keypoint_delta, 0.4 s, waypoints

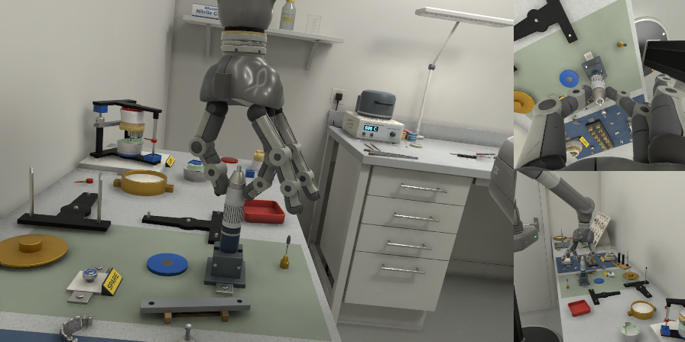R -4 175 567, 8 100 -4, 92 -9 -39, 20, tips 0 -25 175, 30 103 173, 0 19 178, -30 95 177. Camera 1181, 4 26 96, 99 -13 0

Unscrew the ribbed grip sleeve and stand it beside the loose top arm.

R502500503496501511496499477t500496500i500502500m500505500r500502499
